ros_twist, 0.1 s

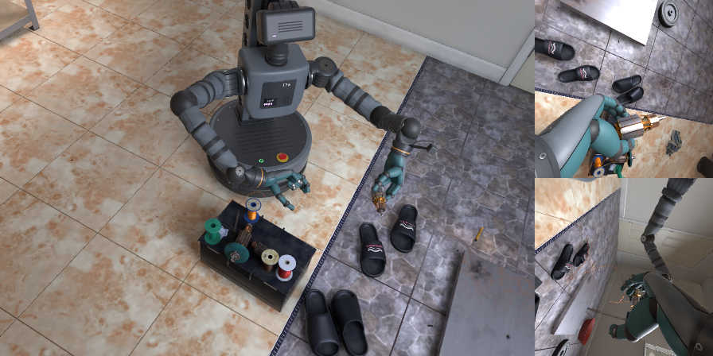R 512 -49 446, 69 56 -46, -60 80 9, 65, tips 14 7 124, 24 88 125, 7 87 125, -10 41 66, -21 40 59. L 588 180 506, 38 -86 -35, -25 -46 85, 34, tips 14 -22 124, 23 -72 125, 5 -70 125, -10 -43 56, -22 -42 51. Camera 1254 -508 1595, -57 26 -78, 29 95 11

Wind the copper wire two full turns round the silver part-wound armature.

right_twist: {linear: {x: 0.003, y: 0.035, z: -0.002}, angular: {x: 0.30, y: 0.51, z: -0.02}}
right_gripper: {position: 0.071}
right_thumb: {thumb_x: 0.000, thumb_y: -0.011, thumb_z: 0.000}
right_index: {index_x: -0.008, index_y: 0.029, index_z: -0.001}
right_middle: {middle_x: 0.000, middle_y: 0.012, middle_z: 0.000}
right_ring: {ring_x: 0.000, ring_y: 0.000, ring_z: 0.000}
right_little: {little_x: 0.000, little_y: 0.000, little_z: 0.000}
left_twist: {linear: {x: 0.000, y: 0.000, z: 0.000}, angular: {x: 0.00, y: 0.00, z: 0.00}}
left_gripper: {position: 0.020}
left_thumb: {thumb_x: 0.000, thumb_y: 0.000, thumb_z: 0.000}
left_index: {index_x: 0.000, index_y: 0.000, index_z: 0.000}
left_middle: {middle_x: 0.000, middle_y: 0.000, middle_z: 0.000}
left_ring: {ring_x: 0.000, ring_y: 0.000, ring_z: 0.000}
left_little: {little_x: 0.000, little_y: 0.000, little_z: 0.000}
